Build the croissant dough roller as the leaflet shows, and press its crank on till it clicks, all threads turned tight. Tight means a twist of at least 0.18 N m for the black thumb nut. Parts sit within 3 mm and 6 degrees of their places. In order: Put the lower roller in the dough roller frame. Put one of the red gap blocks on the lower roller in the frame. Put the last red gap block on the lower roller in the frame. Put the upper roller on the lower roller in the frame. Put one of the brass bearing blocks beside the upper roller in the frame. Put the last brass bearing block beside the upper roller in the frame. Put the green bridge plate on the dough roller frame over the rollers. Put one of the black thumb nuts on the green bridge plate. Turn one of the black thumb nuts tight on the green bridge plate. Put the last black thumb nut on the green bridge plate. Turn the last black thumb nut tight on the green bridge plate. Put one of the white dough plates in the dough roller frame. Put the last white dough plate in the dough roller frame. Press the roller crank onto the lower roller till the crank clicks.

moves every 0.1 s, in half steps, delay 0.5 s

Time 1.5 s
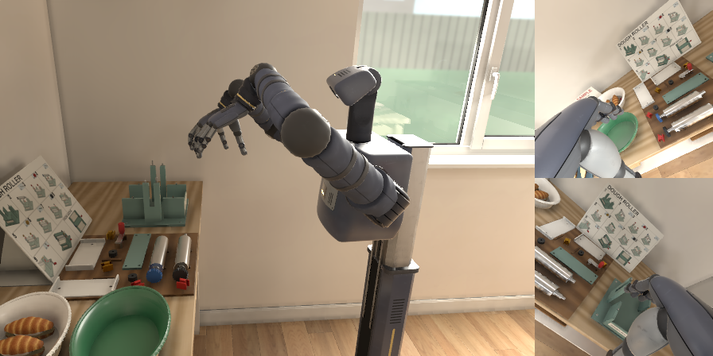C520 R451601604500600500401500483096t515488623i521606624m504606625r487607622l472604602e511597665 L470579516500600500598500517096t515512623i521394624m504394625r487393622l472396602e517547444

hold
R500494500 L500494500
R500482500e500484500 L500482500e500484500
R500468500e500466500 L500468500e500466500
R502454500e500456500 L502456500e500456500
R502446498e494454496 L502446500e502454502
R500452498e496458498 L502452500e502458502
R500462500e500462500 L500462500e500462500
R500462502e500462500 L498464500e498462498
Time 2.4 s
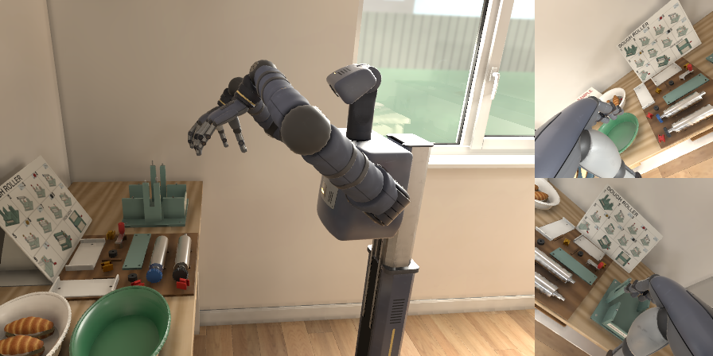C520 R451599604500600500401500483096t515488623i521606624m504606625r487607622l472604602e511596665 L470576516500600500598500517096t515512623i521394624m504394625r487393622l472396602e517546444

R500460500e502460500 L500460500e500458498
R500460500e502458500 L502458500e500458500
R502466500e504460502 L502464498e500462498
R502478500e508468504 L500478498e498470496
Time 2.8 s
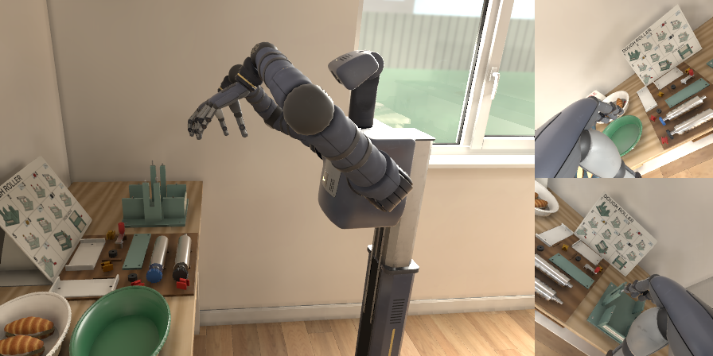C520 R451587604500600500402500483096t515488623i521606624m504606625r487607622l472604602e510584665 L470565516500600500598500517096t515512623i521394624m504394625r487393622l472396602e517534444

hold
hold
hold
hold
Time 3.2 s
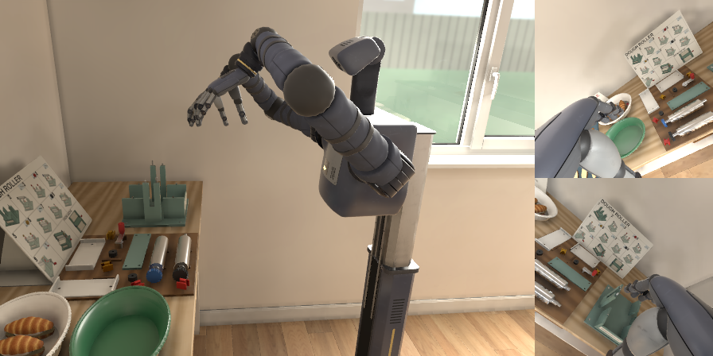C520 R451579604500600500401500483096t515488623i521606624m504606625r487607622l472604602e510575665 L470556516500600500598500517096t515512623i521394624m504394625r487393622l472396602e517525444

hold
B500500498
B501500492
B501500483
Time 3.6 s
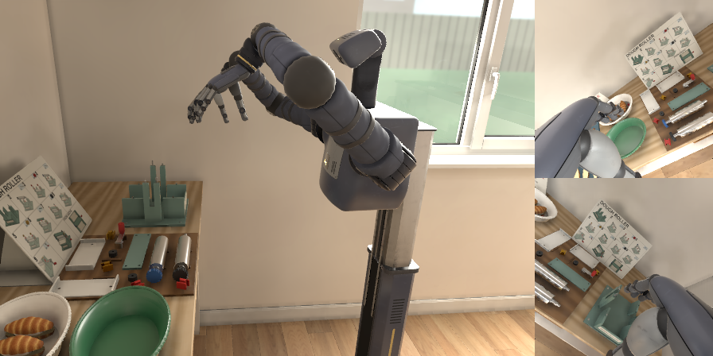C520 R451578604500600500401500483096t515488623i521606624m504606625r487607622l472604602e511573665 L470556516500600500598500517096t515512623i521394624m504394625r487393622l472396602e517524443

B502500473
L500500504 B503500465
B504500456
R500500504 L500500504 B504500448
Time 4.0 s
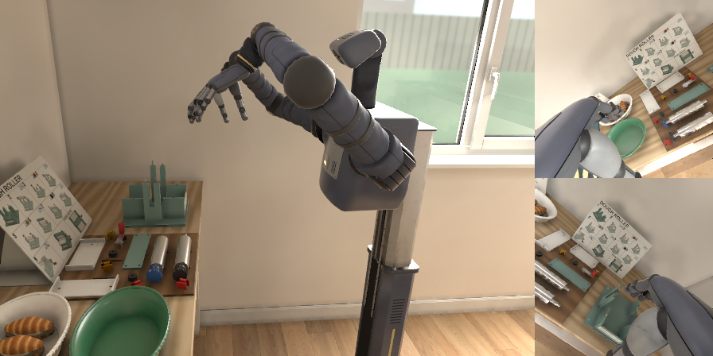C520 R452578605500600500401500484096t515488623i521606624m504606625r487607622l472604602e512573666 L470556517500600500599500517096t515512623i521394624m504394625r487393622l472396602e516524444

B505500441
B505500436
R502500502 B506500431
B506500426
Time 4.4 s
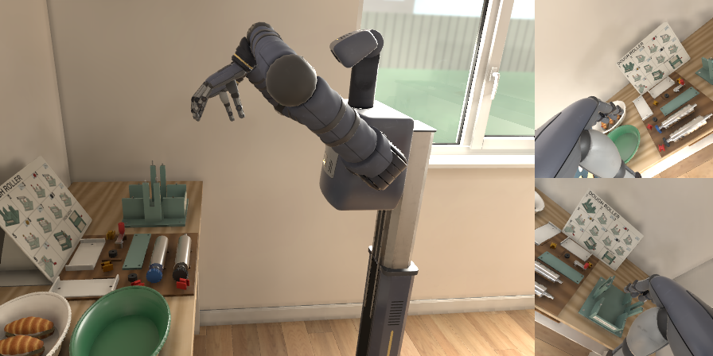C520 R458578617500600500400500494096t515488623i521606624m504606625r487607622l472604602e524573672 L467556528500600500600500506096t515512623i521394624m504394625r487393622l472396602e505523451

B506500422
B506499420
L503498501 B507499419
B507499419
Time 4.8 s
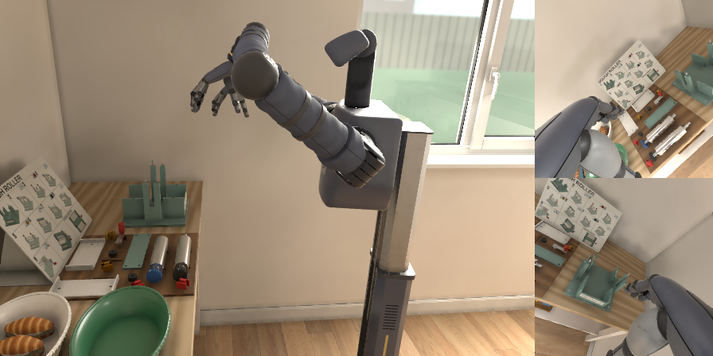C520 R470578636500600500401500510096t515488623i521606624m504606625r487607622l472604602e541573678 L464556546500600500599500490096t515512623i521394624m504394625r487393622l472396602e492523462

B507499420
B506499422
B506500426
B506500430
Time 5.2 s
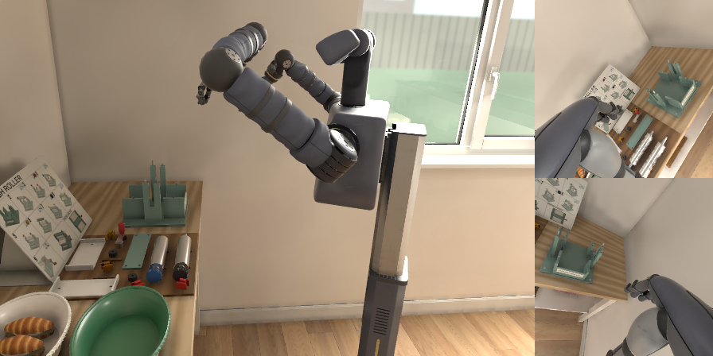C520 R497578661500600500407500536096t515488623i521606624m504606625r487607622l472604602e580573683 L467556576500600500593500464096t515512623i521394624m504394625r487393622l472396602e469523490

B506500435
L499500499 B505500441
B504500449
B503500456
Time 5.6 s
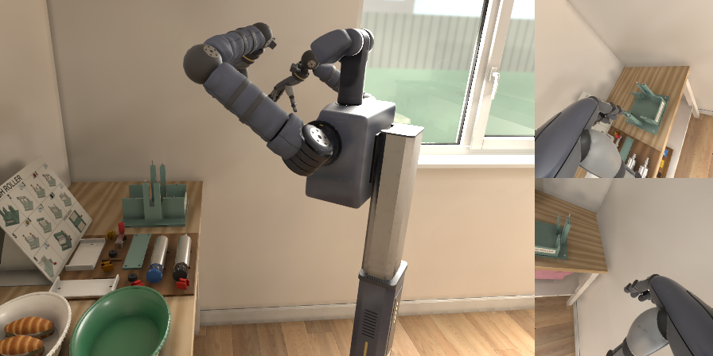C520 R524578677500600500418500557096t515488623i521606624m504606625r487607622l472604602e611573678 L476556602500600500582500443096t515512623i521394624m504394625r487393622l472396602e457523517

R498498496 B503500464
B502500473
L497500498 B502500482
R496500500 L495500497 B501500492
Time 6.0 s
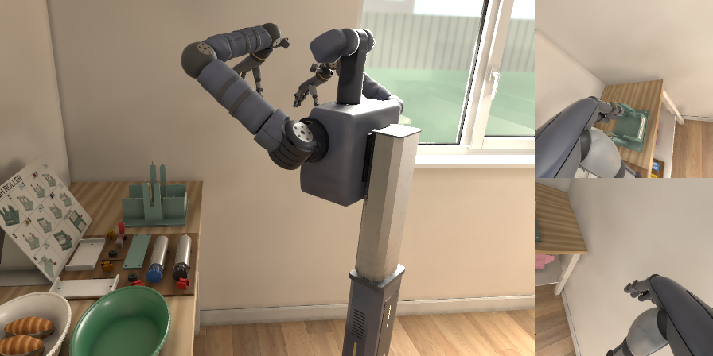C520 R548578685500600500430500571096t515488623i521606624m504606625r487607622l472604602e633573669 L486556619500600500570500429096t515512623i521394624m504394625r487393622l472396602e453523539

hold
hold
hold
hold
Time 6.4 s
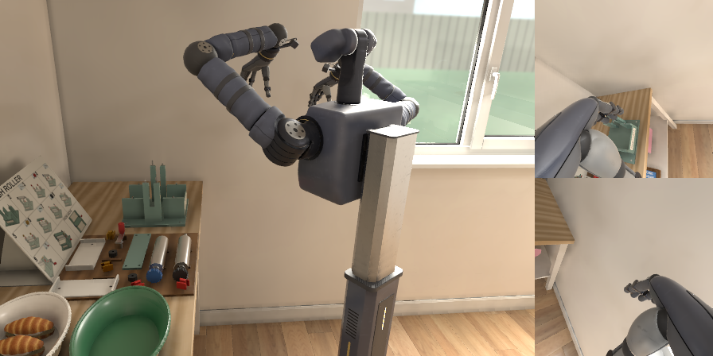C520 R560578686500600500436500577096t515488623i521606624m504606625r487607622l472604602e643573664 L493556626500600500564500423096t515512623i521394624m504394625r487393622l472396602e452523550

hold
hold
hold
hold
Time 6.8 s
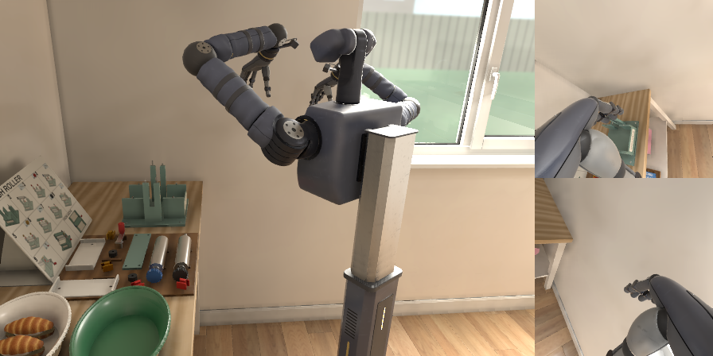C520 R559578686500600500437500577096t515488623i521606624m504606625r487607622l472604602e643573664 L492556626500600500563500423096t515512623i521394624m504394625r487393622l472396602e452524550

E504500
E522501
E552502
E586503
E615503
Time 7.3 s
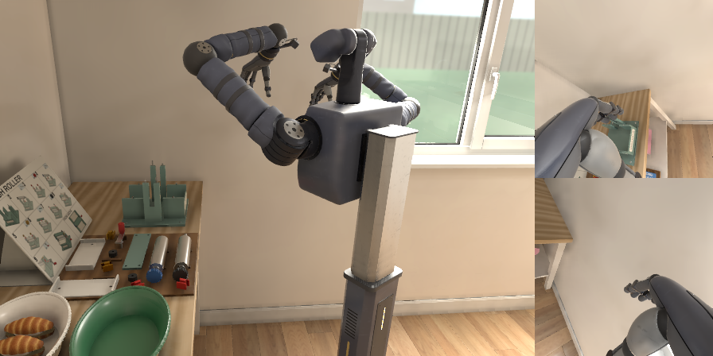C520 R559578686500600500437500577096t515488623i521606624m504606625r487607622l472604602e643573664 L492556626500600500564500423096t515512623i521394624m504394625r487393622l472396602e452524550

E631504
E633504
E619504
E592503
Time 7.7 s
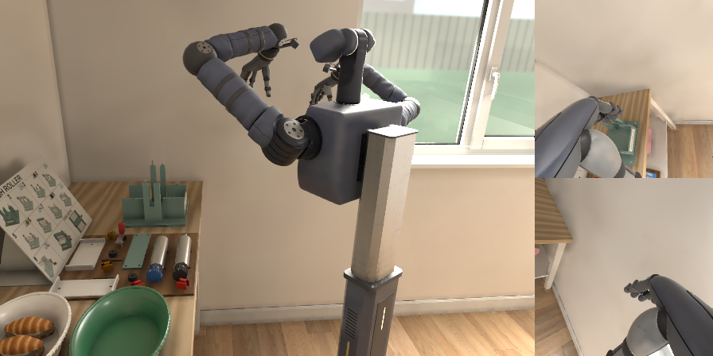C520 R560578686500600500437500577096t515488623i521606624m504606625r487607622l472604602e643573664 L492556626500600500564500423096t515512623i521394624m504394625r487393622l472396602e452524550

E556502
hold
hold
hold
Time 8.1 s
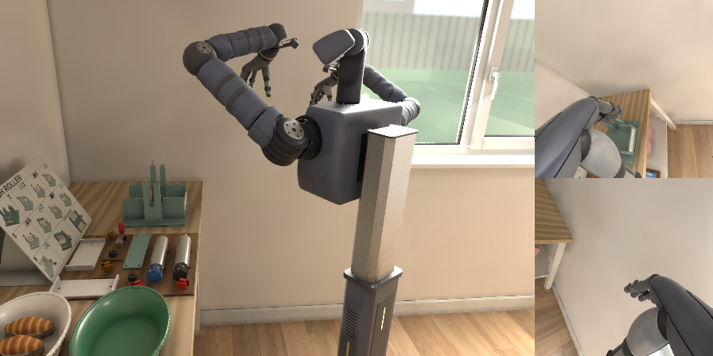C520 R559578686500600500437500577096t515488623i521606624m504606625r487607622l472604602e643573664 L492556626500600500564500423096t515512623i521394624m504394625r487393622l472396602e452524550

hold
hold
hold
L480516488500494500500t500496501i500504501m500504500r500504500l500503502
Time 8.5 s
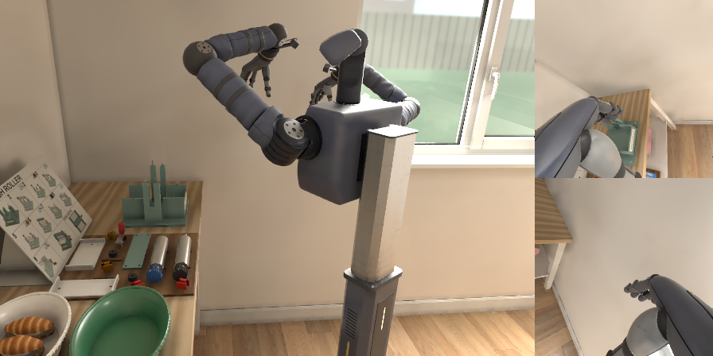C520 R559578686500600500437500577096t515488623i521606624m504606625r487607622l472604602e643573664 L492556626500600500563500423096t515512623i521394624m504394625r487393622l472396602e452524550

L458534475500488500500t500489501i500512501m500512500r500512500l500509505
L443550465500484500500t500489501i500513501m500512500r500512500
L436562458500480500500t500487500i500511500m500512500r500512500l501509504
L438568456500480500500t500488500i500511500m500512500r500512500l501510503
L442570455500480500500t500496500i500502500m500501500r500506500l500506502e467534450
L446570455500480500500t501479499i500511500m500506500r500506500l500506501
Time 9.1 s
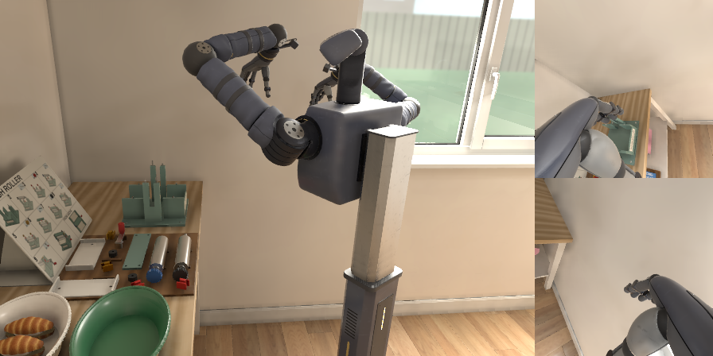C520 R560578686500600500437500577096t515488623i521606624m504606625r487607622l472604602e643573664 L490558625500600500566500425096t515509624i521397625m504396625r488396622l472397603e449526547

L447570452500480500500t500499500i500500499m500501500
L447572450498480500500t501481498i500510499m500508499
L449572448498478500500t499506500i500499500m500503500
L451572446500478500500
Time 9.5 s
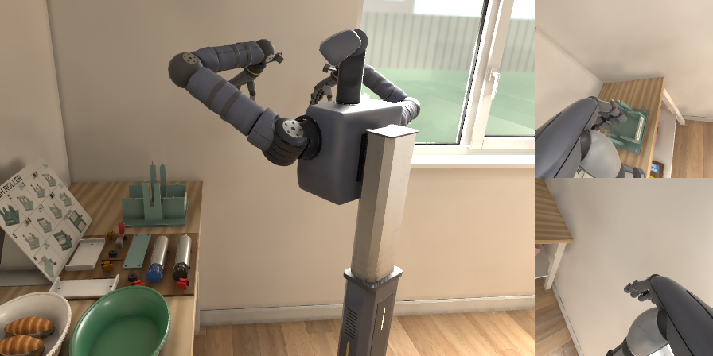C520 R559578686500600500437500577096t515488623i521606624m504606625r487607622l472604602e643573664 L478570617500600500575500433068t515495624i521412626m504411625r488411622l473409608e443532540

L454574445500480500500
L458574445500480500500e489540447
L460572443500480502500
L462572440498480502500
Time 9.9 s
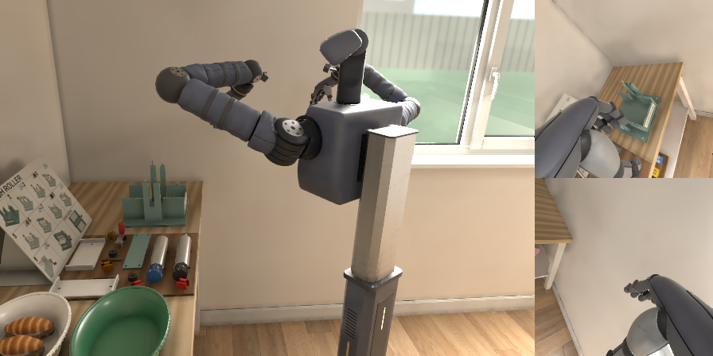C520 R560578686500600500437500577096t515488623i521606624m504606625r487607622l472604602e643573664 L466585607500600500584500445052t516484624i521418625m504415625r488416622l473415609e436541529

L464574440498480500500
L466574440500480500500
L468574438500480500500
L472574437500480500500
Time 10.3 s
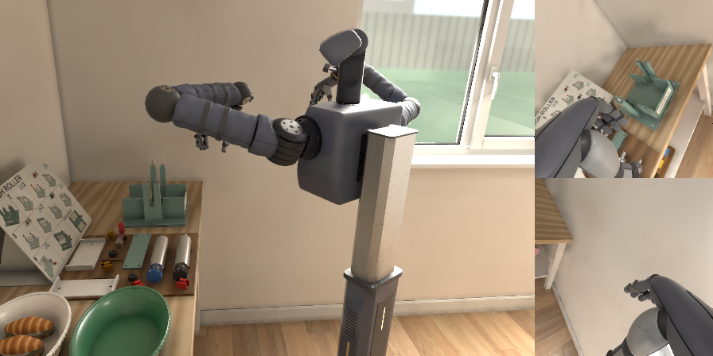C520 R559578686500600500437500577096t515488623i521606624m504606625r487607622l472604602e643573664 L455604593501600501592500461056t515489624i521418626m504417625r488417622l473415609e432553514

L474574437500480500500
L477574434500480500500
L479574434500480500500
L479574434500482500500
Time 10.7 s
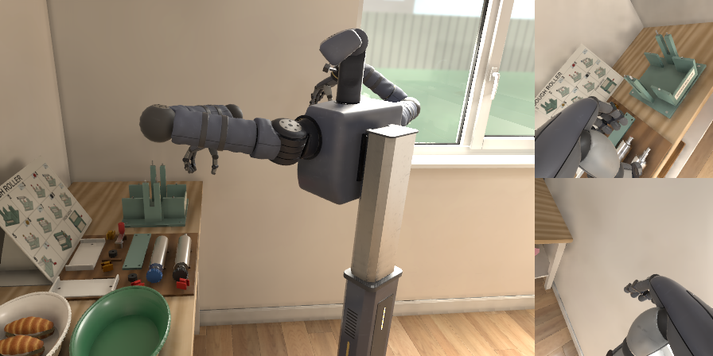C520 R559578686500600500437500577096t515488623i521606624m504606625r487607622l472604602e643573664 L448618582500600500597500474056t515489624i521418626m504417625r488417622l473415609e432561505

L481574432498482502500
L485574431498482502500
L487572435500482500500
L491560447500486500500
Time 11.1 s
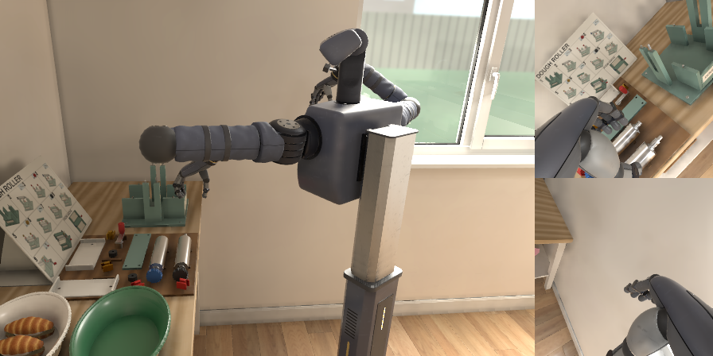C520 R559578686500600500437500577096t515488623i521606624m504606625r487607622l472604602e643573664 L441637566501600500600500491056t515489624i521418626m504417625r488417622l473415609e437572489

L495544462500490500500
L498522482
L499506496
hold
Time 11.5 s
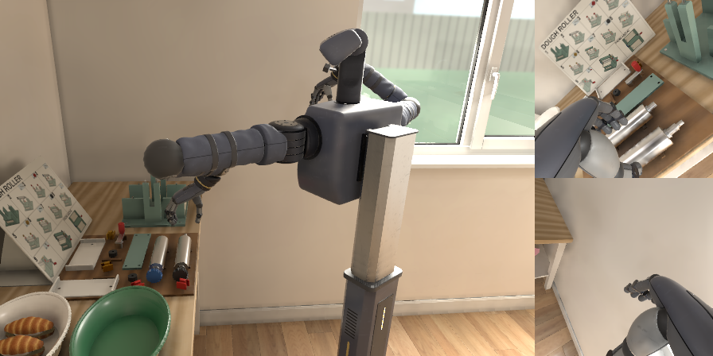C520 R559578686500600500437500577096t515488623i521606624m504606625r487607622l472604602e643573664 L438651553500600500600500503057t515489624i521418626m504417625r488417622l473415609e441576481

hold
L500520500
L502540500
L502550500500498500500
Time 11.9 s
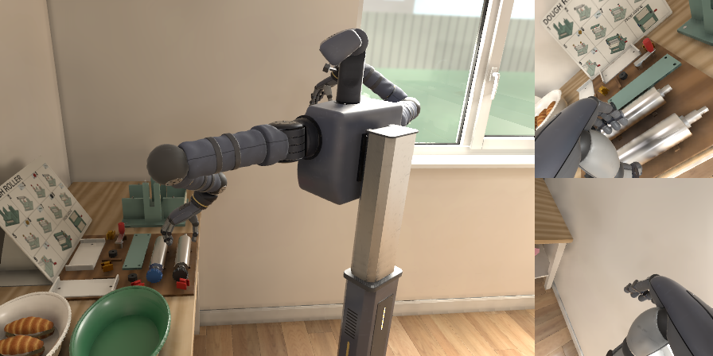C520 R559578686500600500437500577096t515488623i521606624m504606625r487607622l472604602e643573664 L436661544500600500599500511057t515489624i521418626m504417625r488417622l473415609e443577477

L502550502t500496500i500504500m500504500r500504500l500503500e487522526
L502544502t500495500i500505500m500505500r500505500l500504500
L502534498i500505500m500505500r500505500l500504500
L500518500t500496500i500505500m500505500r500505500l500504500
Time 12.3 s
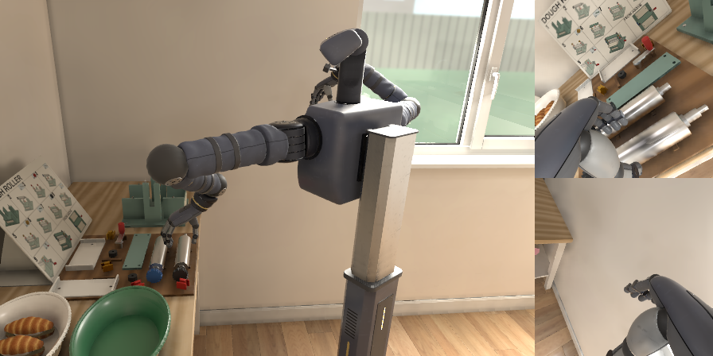C520 R560578686500600500437500577096t515488623i521606624m504606625r487607622l472604602e643573664 L436665544500600500599500511057t515489624i521418626m504417625r488417622l473415609e442578480

Lt500496500i500505500m500505500r500505500l500504500
Lt500496500i500506500m500505500r500505500l500504500
Lt500496500i500506500m500505500r500505500l500504500
Lt500496500i500506500m500505500r500505500l500504500
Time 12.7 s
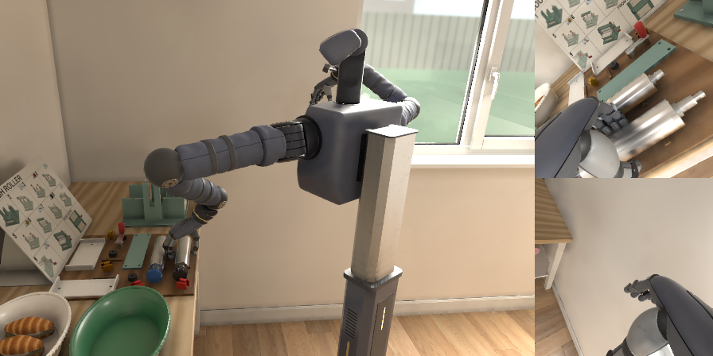C520 R559578686500600500437500577096t515488623i521606624m504606625r487607622l472604602e643573664 L437675545500600500599500511048t515485624i521422626m504422625r488421622l473419609e439582485

Lt500499500i500501500m500501500r500507500l500506500
Lt501483497i500508498m500503499r500502499l500507500
Lt503467490i499516495m500507497r500504499
Lt505457483i499521493m500510496r500506498l500502499
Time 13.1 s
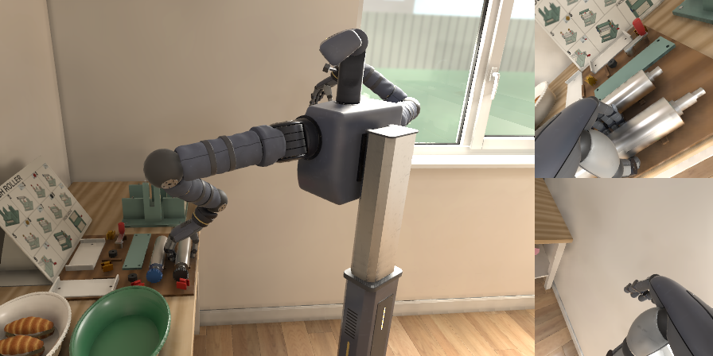C520 R559578686500600500437500577096t515488623i521606624m504606625r487607622l472604602e643573664 L437676545500600500599500511038t515482625i521428626m504428626r488427622l473424609e439582485

L500498500t504459484m500510496l501503499
Lt504459483i500524492m501512496
Lt503460484
L500496500
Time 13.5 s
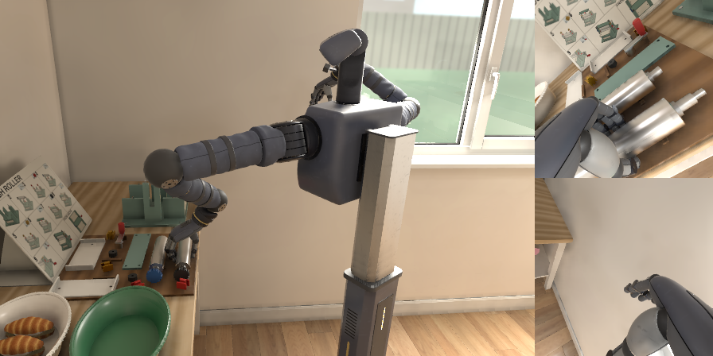C520 R559578686500600500437500577096t515488623i521606624m504606625r487607622l472604602e643573664 L437676544500600500599500511035t515480624i521430625m504429625r487429622l472429610e439582485

L500494500
hold
hold
hold
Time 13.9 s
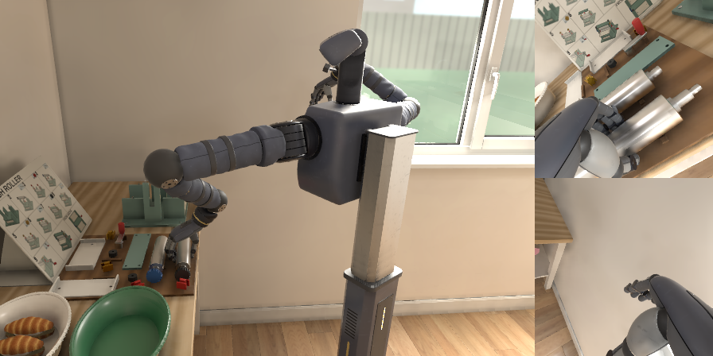C520 R559578686500600500437500577096t515488623i521606624m504606625r487607622l472604602e643573664 L437676544500600500599500511033t516478624i521430625m505430625r487429622l472430609e439582485

L500476500
L499456504
L488444528t500460483r501506499
L477438553
L469436571
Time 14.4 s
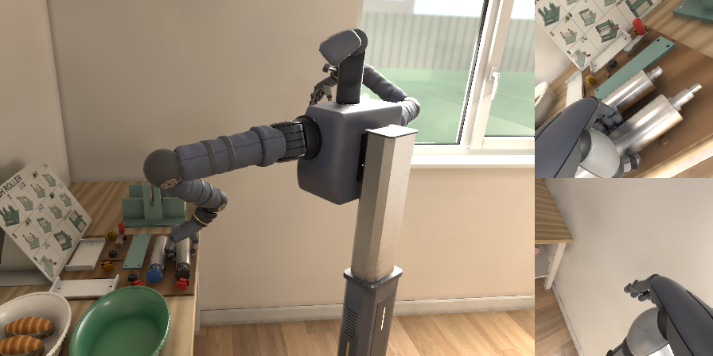C520 R559578686500600500437500577096t515488623i521606624m504606625r487607622l472604602e643573664 L437676544500600500599500511033t517478624i521430625m505430625r487430622l473430609e439582485

L465438575
L464438575e477484552
L465438573
L467438573
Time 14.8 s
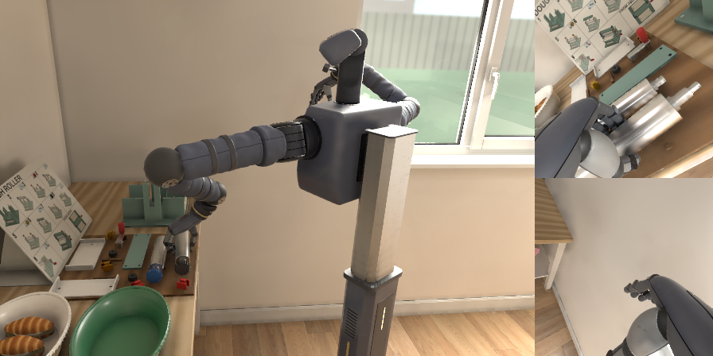C520 R559578686500600500437500577096t515488623i521606624m504606625r487607622l472604602e643573664 L435667548500600500599500512033t517478624i521430625m505430625r487430622l473430609e439580484

L467438573
L466438575
L466438575t499460484r501507498l501502500
L465438573e490476560
